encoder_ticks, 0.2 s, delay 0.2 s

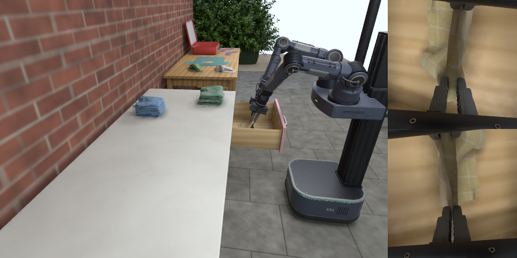R joints 1 75 18 86 -87 35 -12, 552 -47 716, 28 3 -96, 96 2 28, 4. L joints 5 75 21 87 -92 38 -9, 551 62 716, 28 -1 -96, -96 -3 -28, 12. Torso joints 531. Base. Camera 639 1654 1457, 18 -87 -46, -98 -19 -3
2059,2900,2250,3021,1054,2449,1912,4,2102,2902,2290,3035,1004,2485,1949,12,531,0,0,2048

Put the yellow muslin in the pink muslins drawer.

2061,2908,2253,3022,1075,2461,1895,0,2108,2909,2297,3032,1040,2497,1916,6,531,0,0,2048
